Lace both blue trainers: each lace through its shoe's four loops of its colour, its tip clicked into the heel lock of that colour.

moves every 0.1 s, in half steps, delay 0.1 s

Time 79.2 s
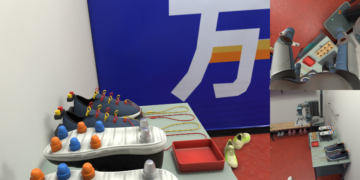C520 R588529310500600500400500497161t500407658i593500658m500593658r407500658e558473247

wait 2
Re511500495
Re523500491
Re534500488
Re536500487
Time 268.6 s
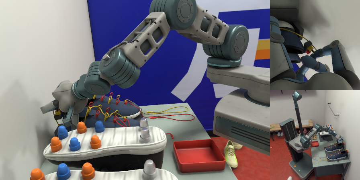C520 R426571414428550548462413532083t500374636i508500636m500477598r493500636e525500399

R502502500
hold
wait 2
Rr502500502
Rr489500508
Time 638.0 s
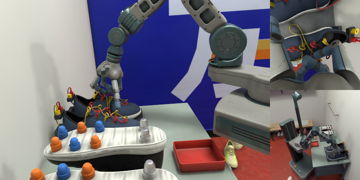C520 R461581460467594500452483586084t500374636i507500632m500477598r492500631e537475445

hold
Rr496500503
hold
Rr496500503
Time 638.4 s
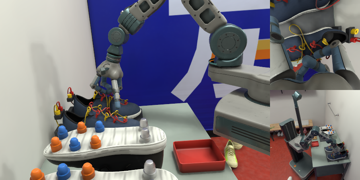C520 R461581460467594500452483586084t500374636i507500632m500477598r491500632e537475445

Rr496500503
hold
hold
hold
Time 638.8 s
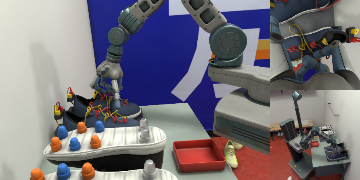C520 R461581460467594500451483586084t500374636i507500632m500477598r490500632e537475445

R500504500r490500507
R500502498
R501498496r489500507
R504494497r489500507
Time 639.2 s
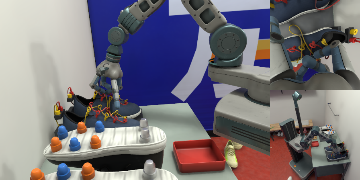C520 R460581459467594500452482586084t500374636i508500632m500477598r487500634e537475445

R512482500495498505500r489500507
R519470507488496513500r489500506
R526462520474490527500r488500506
R526460532463484539500r488500505
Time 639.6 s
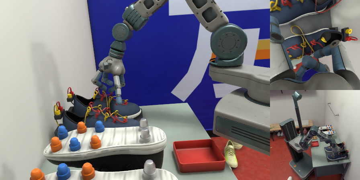C520 R462576460461592494451484586084t500374636i508500632m500477598r475500641e542473446

R523468539454480546500r488500505
R517480541452482546500r487500504
R507490535461486537500r491500504
R505498525472490527500r494500503
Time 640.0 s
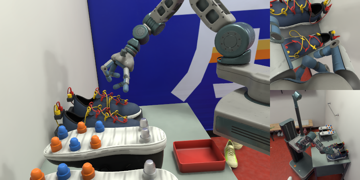C520 R466570467438570463444494583084t500374636i508500632m500477598r461500647e552478466

R503500510r497500503
Rr497500503
R500500500498500502500r497500503
Rr496500503
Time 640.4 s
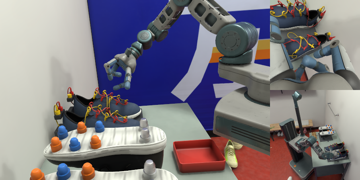C520 R466569469434561455442497581084t500374636i508500632m500477598r456500650e553485476

Rr496500503
Rt500517514i510500494m500510510r512500491
Rt500558531i513500492m500535524r527500472
Rt500599527m500539526
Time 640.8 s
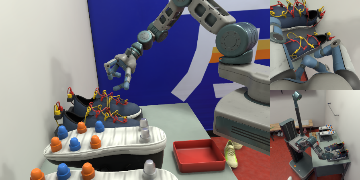C520 R466569469434560455442497581079t500384644i512500630m500481603r459500649e553485476

Rt500602507m500530515
Rt500563495m500514504r504500492
Rt500526493m500506500
Rt500512495m500506501
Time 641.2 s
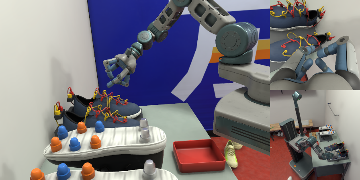C520 R466569469434560455442497581006t500490662i520500625m500515623r479500625e553485476

Rt500509496
hold
Rt500492501m500495502
Rt500492501m500495502
